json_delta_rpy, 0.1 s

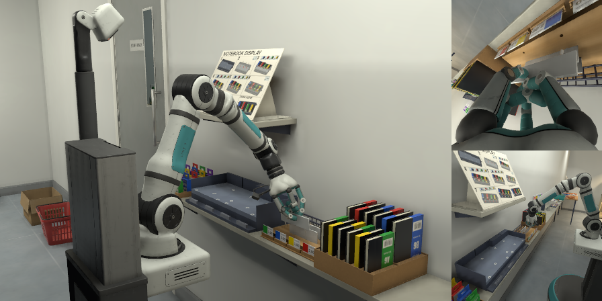R 580 17 108, 17 -46 -87, 98 4 17, 2, tips 0 -8 145, -14 4 118, 6 7 145, -6 7 145, 20 7 91. Base. Camera -464 -1158 637, 53 82 -19, 84 -55 -2

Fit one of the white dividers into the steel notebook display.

{"arm": {"position": {"x": 3.7, "y": 16.0, "z": 14.3}, "rotation": {"roll": 0.5, "pitch": -0.3, "yaw": 6.7}, "grip": 0.00}}
